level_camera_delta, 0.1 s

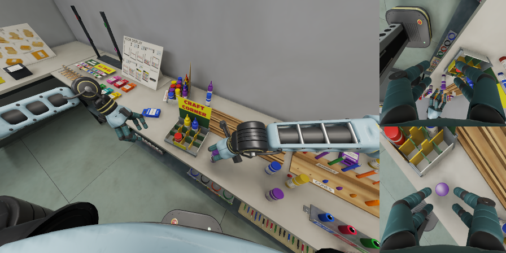R 125 468 242, -12 94 32, 94 0 34, 40, tips 18 -28 131, 19 28 131, -19 27 131, -19 -28 131. L -208 420 302, 45 89 -8, 14 2 99, 45, tips 18 31 131, 19 -31 131, -19 -31 131, -19 31 131. Base. Camera 596, 0 78 62, 100 0 0

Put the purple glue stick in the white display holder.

R499503500500500500499t500500500i500500500m500500500r500500500 L500500500500500500499t500500500i500500500m500501500r500499500 B500500500
